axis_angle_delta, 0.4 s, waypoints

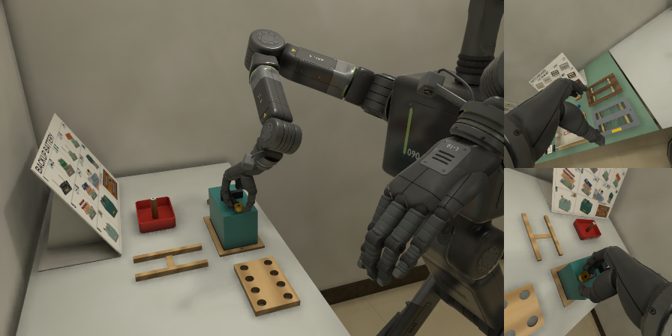R 411 -241 124, -1 0 -100, 53 -85 -1, 32, tips 16 24 124, 23 71 125, 7 70 125, -10 40 62, -21 39 57. L 418 282 339, 0 0 -100, -100 0 0, 96, tips 15 12 123, 21 -106 124, 4 -106 125, -13 -107 122, -28 -104 102. Base. Camera 751 561 627, -38 -82 -42, -91 42 0

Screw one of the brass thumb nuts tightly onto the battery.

right position: 0.0 -0.1 0.0; rotation: 0.01 -0.01 1.00 51.1; thumb: 0.0 0.0 0.0; index: 0.0 0.1 0.0; middle: 0.0 0.1 0.0; ring: 0.0 0.0 0.3; little: 0.0 0.0 0.3
left position: -0.1 0.0 0.0; rotation: 0.94 -0.34 0.08 0.1
base: 0.0 0.0 0.0
